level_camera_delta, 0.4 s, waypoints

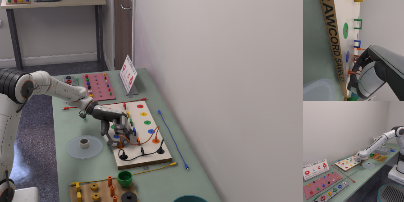R -90 966 1175, 32 57 -75, 93 -6 35, 0, tips 24 53 154, 26 79 156, 9 64 89, -14 62 80, -31 59 72. Base. Camera 1002, 2 53 85, 100 -4 0

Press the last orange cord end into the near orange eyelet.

R495513499499500501500t504525486i506475484m500501500r499500500l501500500 B500500500
